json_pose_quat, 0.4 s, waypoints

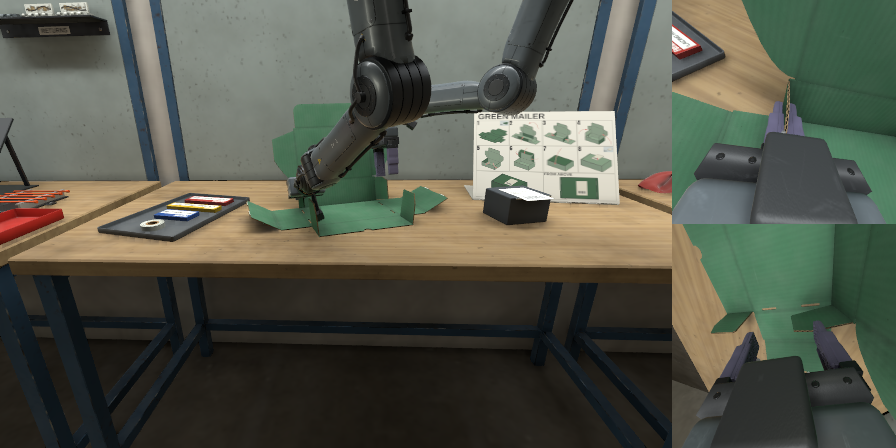R 389 -77 110, -25 4 -97, 96 -15 -26, 80. L 474 170 51, 89 -14 -44, -15 -99 0, 6. Base. Camera -485 511 323, 85 -40 -34, -44 -90 -2
{"right": {"position": [0.389, -0.077, 0.110], "rotation": [0.099, -0.753, -0.645, 0.083], "gripper": 0.080}, "left": {"position": [0.474, 0.170, 0.051], "rotation": [0.041, 0.847, -0.065, 0.526], "gripper": 0.006}, "base": [0.000, 0.000, 0.000]}

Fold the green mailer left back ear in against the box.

{"right": {"position": [0.389, -0.077, 0.105], "rotation": [0.095, -0.758, -0.640, 0.083]}, "left": {"rotation": [0.041, 0.847, -0.064, 0.526], "gripper": 0.036}}
